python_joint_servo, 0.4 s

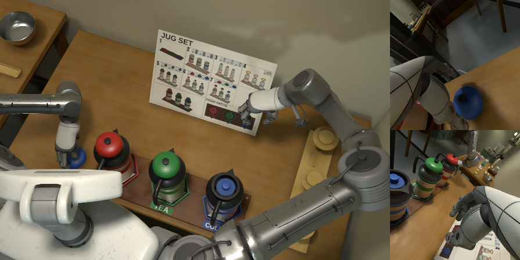R joints 89 61 -114 85 -26 52 78, 595 -202 307, 0 0 -100, -25 97 0, 35, tips 14 25 134, 26 76 135, 7 76 135, -11 44 71. L joints 25 66 -60 115 90 -86 -118, 335 361 71, -1 0 -100, 97 25 -1, 96, tips 9 5 134, 26 -107 135, 7 -107 136, -11 -44 71. Torso joints 857. Base. Camera -18 -285 1528, 38 18 -91, 42 -91 0
right.servo_j([1.546, 1.073, -1.998, 1.476, -0.448, 0.915, 1.369])
right.gripper.move(0.035)
right.move_thumb(0.014, 0.025, 0.134)
right.move_index(0.026, 0.076, 0.135)
right.move_middle(0.007, 0.076, 0.135)
right.move_ring(-0.011, 0.044, 0.071)
left.servo_j([0.437, 1.151, -1.046, 2.011, 1.569, -1.507, -2.052])
left.gripper.move(0.096)
left.move_thumb(0.009, 0.005, 0.134)
left.move_index(0.026, -0.107, 0.135)
left.move_middle(0.007, -0.107, 0.136)
left.move_ring(-0.011, -0.044, 0.071)
torso.move(0.857)
base.move(0.000, 0.000, 0.000)

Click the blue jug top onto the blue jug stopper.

right.move_thumb(0.015, 0.025, 0.134)
right.move_index(0.026, 0.075, 0.135)
left.servo_j([0.424, 1.111, -1.066, 1.953, 1.534, -1.490, -2.079])
left.gripper.move(0.094)
left.move_thumb(0.009, 0.003, 0.134)
left.move_index(0.026, -0.105, 0.135)
